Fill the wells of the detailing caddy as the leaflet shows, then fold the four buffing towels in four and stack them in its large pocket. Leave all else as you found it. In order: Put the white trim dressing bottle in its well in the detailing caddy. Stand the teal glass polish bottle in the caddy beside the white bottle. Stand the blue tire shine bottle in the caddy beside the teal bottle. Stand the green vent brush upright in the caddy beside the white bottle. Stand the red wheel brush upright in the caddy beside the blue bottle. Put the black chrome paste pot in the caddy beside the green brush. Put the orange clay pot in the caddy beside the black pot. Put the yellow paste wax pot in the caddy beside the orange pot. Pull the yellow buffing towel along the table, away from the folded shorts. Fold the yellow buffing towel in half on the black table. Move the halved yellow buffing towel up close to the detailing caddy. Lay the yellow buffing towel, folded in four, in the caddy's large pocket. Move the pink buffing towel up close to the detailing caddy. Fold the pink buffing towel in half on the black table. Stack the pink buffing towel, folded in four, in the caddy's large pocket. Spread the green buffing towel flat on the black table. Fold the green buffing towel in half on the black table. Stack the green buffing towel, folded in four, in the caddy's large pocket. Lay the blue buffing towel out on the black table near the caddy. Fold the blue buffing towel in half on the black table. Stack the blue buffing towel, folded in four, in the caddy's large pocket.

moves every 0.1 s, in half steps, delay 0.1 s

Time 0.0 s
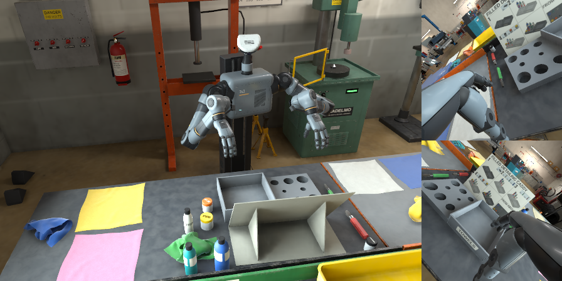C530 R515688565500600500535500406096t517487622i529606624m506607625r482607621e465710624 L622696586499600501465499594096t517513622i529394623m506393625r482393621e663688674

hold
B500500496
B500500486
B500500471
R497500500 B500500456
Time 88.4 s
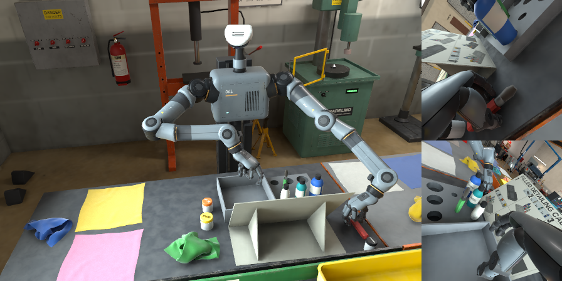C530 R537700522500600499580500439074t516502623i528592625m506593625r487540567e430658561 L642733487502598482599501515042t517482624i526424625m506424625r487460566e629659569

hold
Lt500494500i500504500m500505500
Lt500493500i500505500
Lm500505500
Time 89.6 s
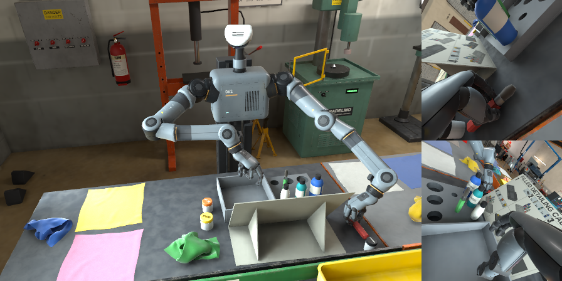C530 R537700522500600499580500439074t516502623i528592625m506593625r487540567e430658561 L642733487502598483599500515019t517470625i525434625m506435625r487460566e629659569

Lt501485496i500504498m500507497r500500498
Lt502478494i499507498m500509497r500500497
Lt503477492i499509497m500510496
Lt503478493i499510497m500511496r500500497
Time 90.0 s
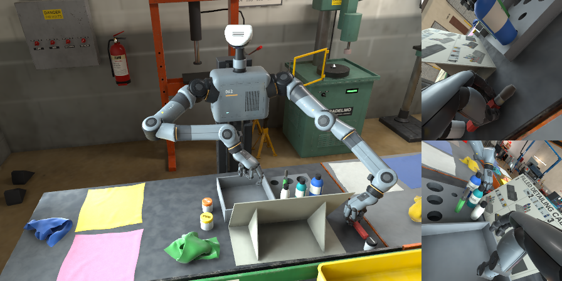C530 R537700522500600499580500439074t516502623i528592625m506593625r487540567e430658561 L642733487502598483599500515017t516469624i525435624m506435625r487460565e629659569

Lt503479493r500500497
hold
Lr500500497
hold
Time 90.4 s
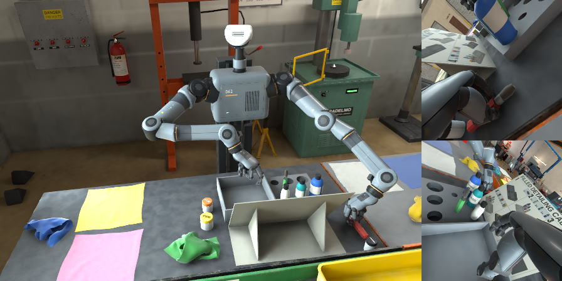C530 R537700522500600499580500439074t516502623i528592625m506593625r487540567e430658561 L642733487502598483599500515017t516468624i525435624m506435625r487460561e629659569

L503500502502498501500e507492501
L503492505504496501500r500499498e523472503
L501472506506494502500e539446508
L499444507509492502500e547426515
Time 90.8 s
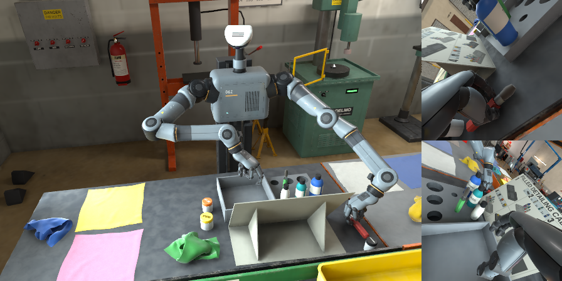C530 R537701521500600499580500439074t516502623i528592625m506593625r487540567e430658561 L643732488502599485599500517017t516468624i525435624m506435625r487459558e631657569

L500428516513488503500r500499498
L503426522515482507500
L503434528518480509500
L505448532520478513500
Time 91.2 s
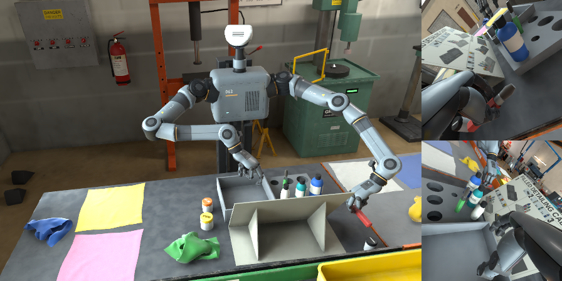C530 R537700522500600499580500439074t516502623i528592625m506593625r487540567e430658561 L643718492500600495596501528017t516468624i525435624m506435625r486458556e641640573

L505462532518476517500
L505474532516476518500
L504478534516478518500
L505484535516478518500
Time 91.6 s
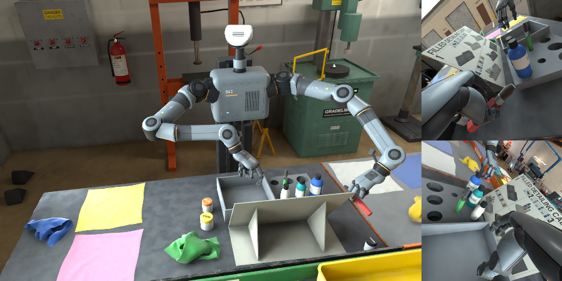C530 R537701521500600499580500439074t516502623i528592625m506593625r487540567e430658561 L644710500488599508589507545017t516468624i525435624m506435625r486458556e647633579

L505488535515476517500
L503490535513476518500
L503490535513476518500
L505490535515476520500
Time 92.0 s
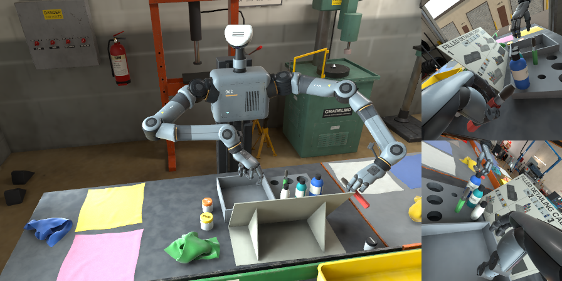C530 R537701521500600499580500439074t516502623i528592625m506593625r487540567e430658561 L644708508473595515578513561017t516468624i525435624m506435625r486458556e651630586

L505490535516478518500
L504490537515478517500
L504490537513476518500
L504490537513476518500
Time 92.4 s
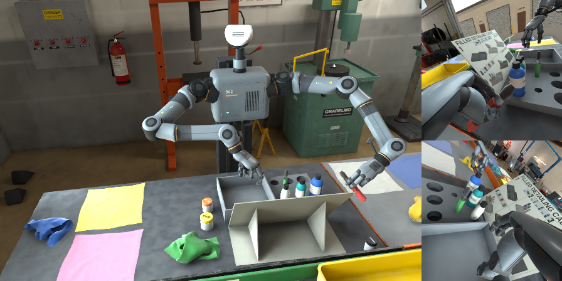C530 R537701521500600500580500439074t516502623i528592625m506593625r487540567e430658561 L645705516458588519564514576017t516468624i525435624m506435625r486458556e655628594

L504490537515478517500
L504492537515478517500
L503492535513476518500
L501490534513476518500
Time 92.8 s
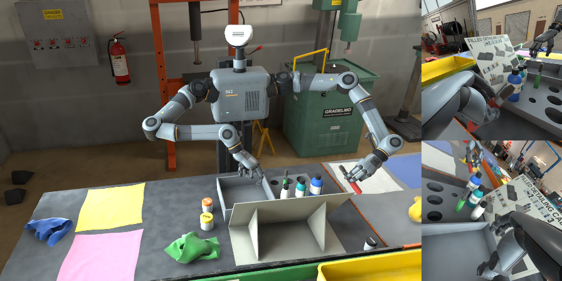C530 R537701521500600499580500439074t516502623i528592625m506593625r487540567e430658561 L645703523443580519547513587017t516468624i525435624m506435625r486458556e658626602

L502492530512480517500
L499496517
L499500504
hold
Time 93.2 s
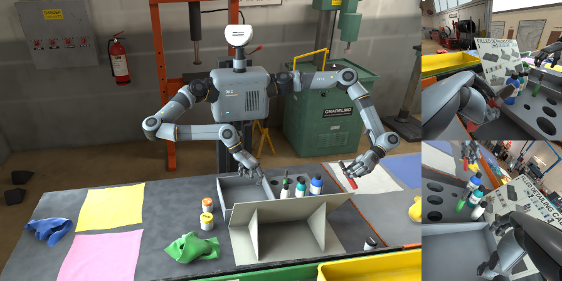C530 R537700522500600499580500439074t516502623i528592625m506593625r487540567e430658561 L645701528433573517536511593017t516468624i525435624m506435625r486458556e659624609

hold
L499496514505490507500
L495494529509478515500
L494494533511474519500
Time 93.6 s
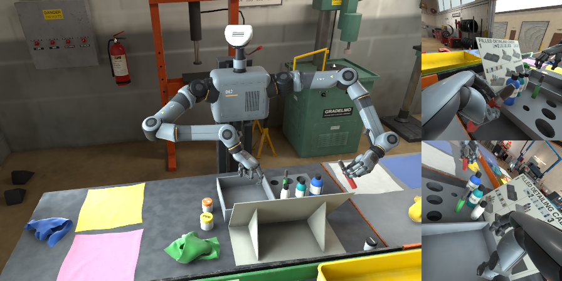C530 R537701521500600500580500439074t516502623i528592625m506593625r487540567e430658561 L645701530430570516531510595017t516468624i525435624m506435625r486458556e659623610

L491494531508474519500
L486496527506474518500
L481496523505474519500
L480498522503472518500
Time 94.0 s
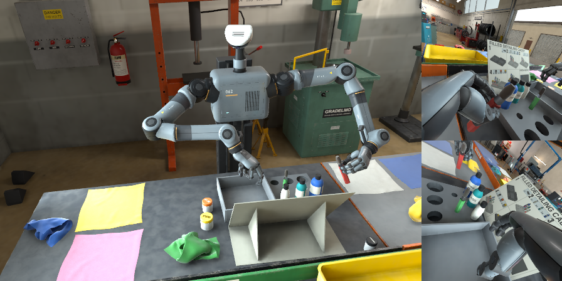C530 R537701521500600499580500439074t516502623i528592625m506593625r487540567e430658561 L642700536419558504510507599017t516468624i525435624m506435625r486458556e660620619

L477500523503472518500
L474500520501472518500
L472500516499472517500
L469502513498472516500
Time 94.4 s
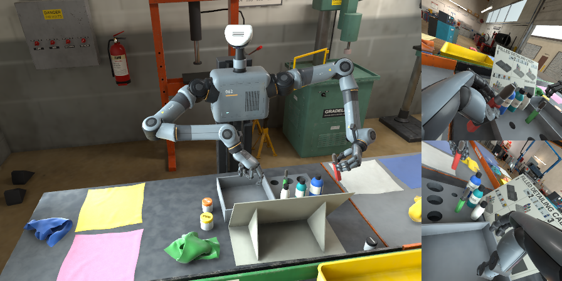C530 R537700522500600499580500439074t516502623i528592625m506593625r487540567e430658561 L637699540412546486487505599017t516468624i525435624m506435625r486458556e659616627

L464502513498472516500
L463502511498472516500
L461504510495472516500
L461504510495472516500
